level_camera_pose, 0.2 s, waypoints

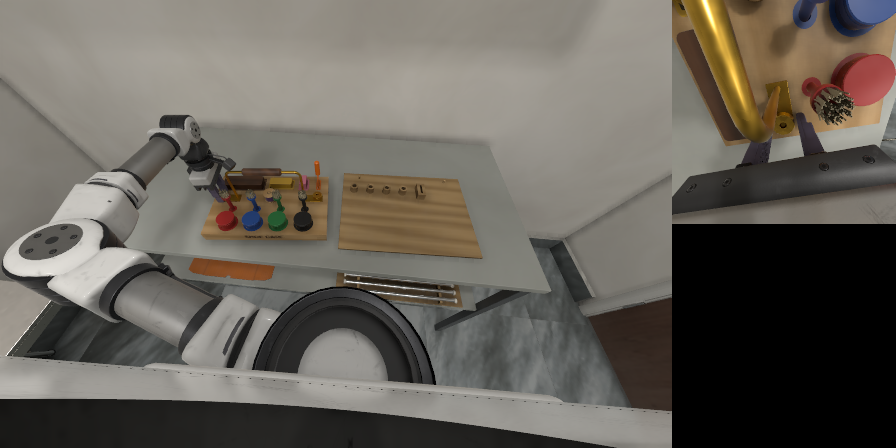R -364 538 480, 1 100 0, 4 0 -100, 34. Base. Head 4 56. Camera 599, 0 83 56, 100 0 0
R409634370501600500504500400034 B500500500 E500500

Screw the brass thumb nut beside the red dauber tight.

R409630370
